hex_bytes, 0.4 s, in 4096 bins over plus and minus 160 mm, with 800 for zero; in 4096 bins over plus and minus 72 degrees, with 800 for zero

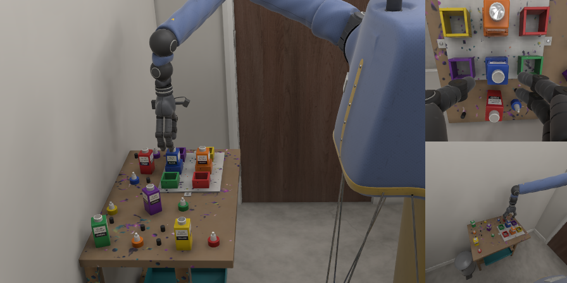R -203 811 1589, 1 100 -4, -17 -4 -99, 69, tips 0 -47 176, 15 45 177, -15 45 178. Base. Camera 946, -3 46 89, 100 6 0

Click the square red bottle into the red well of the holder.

41782F80D8117FC8238AE800800800800800800800800800800800800
